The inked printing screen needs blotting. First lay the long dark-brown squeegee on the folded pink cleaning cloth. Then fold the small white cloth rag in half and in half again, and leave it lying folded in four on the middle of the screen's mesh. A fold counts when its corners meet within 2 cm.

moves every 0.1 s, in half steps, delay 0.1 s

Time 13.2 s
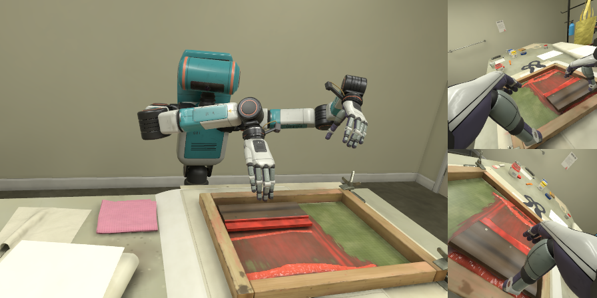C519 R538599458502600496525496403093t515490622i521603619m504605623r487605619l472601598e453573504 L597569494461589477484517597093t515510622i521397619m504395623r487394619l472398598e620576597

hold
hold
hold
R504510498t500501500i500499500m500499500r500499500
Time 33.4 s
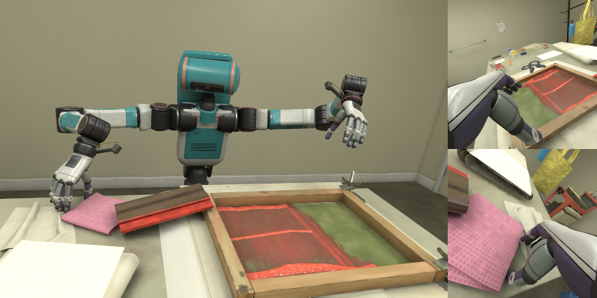C519 R407624456501600500468500405067t515507622i521588623m504588623r487589620l473589604e366590545 L597569494461589477484517597093t515510622i521397619m504395623r487394619l472398598e620576597

R520500480500482500500
R521498481500482500500
R521498481497480500500
R523498483497480500500e506496490
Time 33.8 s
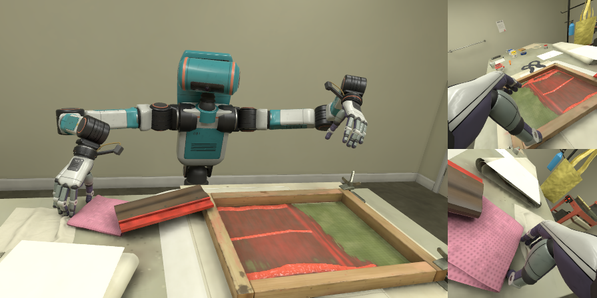C519 R412624451500600500482500402067t515506622i520588623m504588623r487589620l473589604e368591542 L597569494461589477484517597093t515510622i521397619m504395623r487394619l472398598e620576597

R524498484500480500500i501500500e508494488
R526498485500480500500 L500498503
R527500484500480500500i502500500
R529500485500480500500
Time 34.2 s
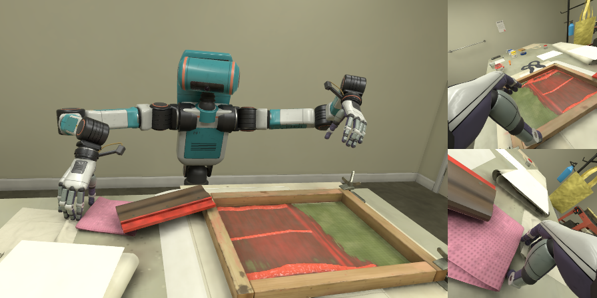C519 R416624448500600500496500400068t515506622i520589623m504588623r487589620l473589604e370590539 L597569494461589477484517597093t515510622i521397619m504395623r487394619l472398598e620576597

R528498489498484499500
R525498492498488499500
R521498494500492500500t500501500
R518498497 L499498502
